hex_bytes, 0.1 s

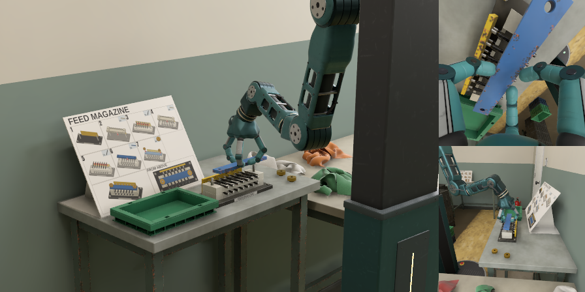R 71 621 2026, 1 100 -2, 71 -2 -70, 34, tips 0 -34 139, 18 10 135, -18 10 135. Base. Camera 707, 0 27 96, 100 0 0

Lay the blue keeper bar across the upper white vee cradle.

7DE7FF804800800800DF9800800800800800800800800800800800800
